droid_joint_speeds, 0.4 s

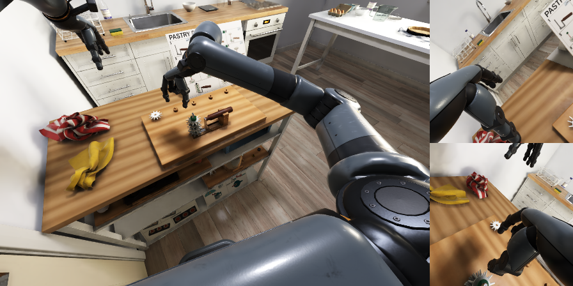R joints 60 50 -44 106 75 -70 27, 600 -36 178, -14 14 -98, 79 62 -2, 37, tips 17 10 123, 27 83 125, 6 44 75, -13 40 67. L joints 95 46 -71 43 -97 68 -162, 770 174 280, 0 0 -100, -100 0 0, 96, tips 17 13 122, 29 -106 123, 6 -107 125, -18 -107 121. Torso joints 655. Camera 122 -23 522, 58 -19 -79, -31 -95 0

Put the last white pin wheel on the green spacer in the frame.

[0.20, -0.56, -0.34, -0.61, -0.56, 0.15, 0.56, 0.62, 0.000, 0.000, 0.000, 0.000, 0.000, 0.000, 0.000, 0.000, 0.000, 0.000, 0.000, 0.000, 0.00, 0.00, 0.00, 0.00, 0.00, 0.00, 0.00, 0.00, 0.000, 0.000, 0.000, 0.000, 0.000, 0.000, 0.000, 0.000, 0.000, 0.000, 0.000, 0.000, 0.001]
